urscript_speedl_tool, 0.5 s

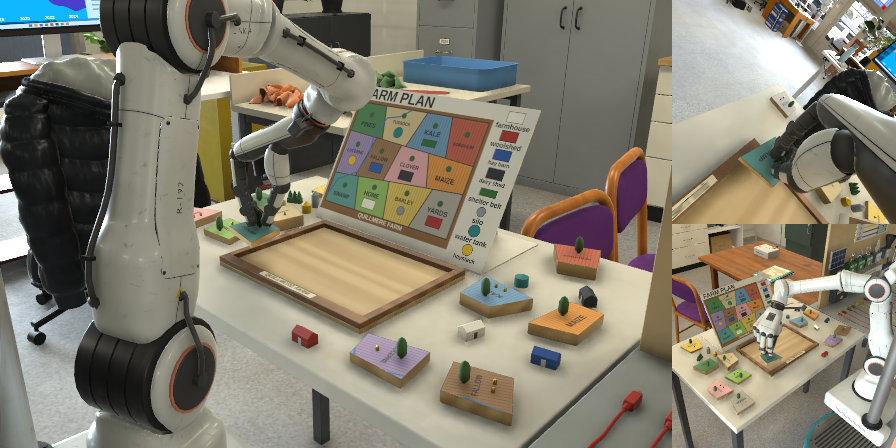R -138 392 1084, -8 99 7, -89 -10 45, 2, tips 21 53 177, 34 76 179, 9 77 178, -14 60 80, -31 59 72. Base. Camera 1284, 0 35 93, 100 1 0

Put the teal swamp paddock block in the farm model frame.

speedl(in_tool([-0.002, -0.025, 0.049, 0.01, 0.03, -0.35]), a=5)
rq_move(255)
set_thumb([0.000, 0.000, 0.000])
set_index([0.000, 0.000, 0.000])
set_middle([0.000, 0.000, 0.000])
set_ring([0.000, 0.000, 0.000])
set_little([0.000, 0.000, 0.000])
set_base([0.000, 0.000, 0.000])
